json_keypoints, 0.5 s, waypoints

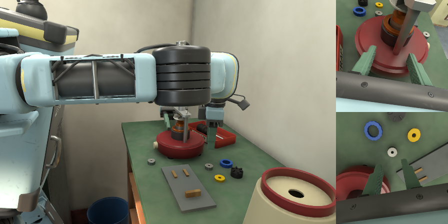R 530 -109 91, 0 0 -100, -35 -94 0, 36. L 488 104 66, -7 -89 -45, -100 8 0, 59. Base. Camera 221 -726 399, 25 92 -30, 97 -25 3
{"right": {"points": [530.8, -108.7, 211.4, 540.2, -82.6, 91.4, 520.6, -134.5, 91.4]}, "left": {"points": [496.3, 211.1, 120.2, 448.4, 107.5, 65.8, 527.7, 101.3, 65.9]}, "base": [0.0, 0.0, 0.000]}

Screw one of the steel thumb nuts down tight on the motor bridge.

{"right": {"points": [532.1, -109.7, 133.3, 543.6, -84.2, 13.4, 521.2, -134.9, 13.3]}, "left": {"points": [495.3, 211.3, 113.6, 447.7, 108.9, 56.9, 526.9, 102.5, 57.6]}, "base": [0.0, 0.1, 0.000]}
